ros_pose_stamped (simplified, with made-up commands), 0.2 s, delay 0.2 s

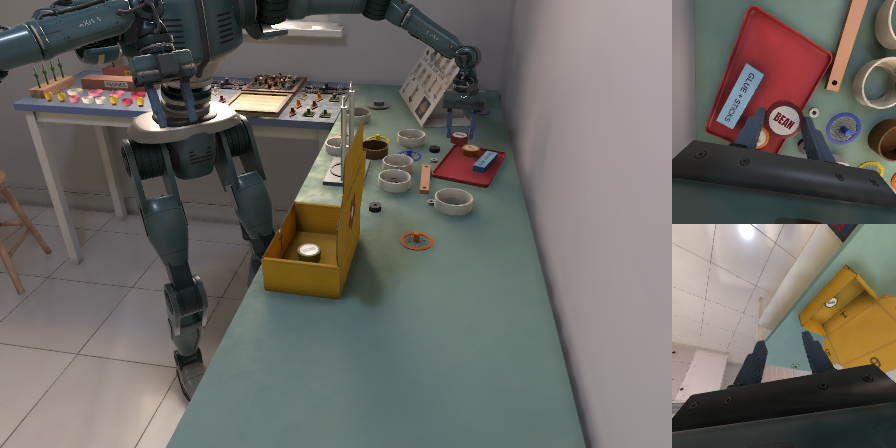R 357 -151 1057, 44 0 -90, 0 100 0, 50. L 364 639 850, 13 -12 -98, -72 -69 -1, 50. Base. Camera 1352 -462 1415, -71 48 -51, 57 82 0
right_pose: {position: {x: 0.3569, y: -0.1512, z: 1.0574}, orientation: {x: -0.001, y: 0.974, z: -0.001, w: 0.225}}
right_gripper: {position: 0.0496}
left_pose: {position: {x: 0.3644, y: 0.6386, z: 0.8498}, orientation: {x: 0.915, y: -0.393, z: 0.082, w: 0.031}}
left_gripper: {position: 0.0502}
base: {forward: 0.0000, left: 0.0000, turn_left: 0.000}

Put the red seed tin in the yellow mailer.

right_pose: {position: {x: 0.3573, y: -0.1509, z: 1.0574}, orientation: {x: -0.001, y: 0.974, z: -0.001, w: 0.225}}
left_pose: {position: {x: 0.3896, y: 0.5636, z: 0.9081}, orientation: {x: 0.915, y: -0.393, z: 0.082, w: 0.031}}
left_gripper: {position: 0.0490}
base: {forward: 0.0001, left: -0.0001, turn_left: 0.000}
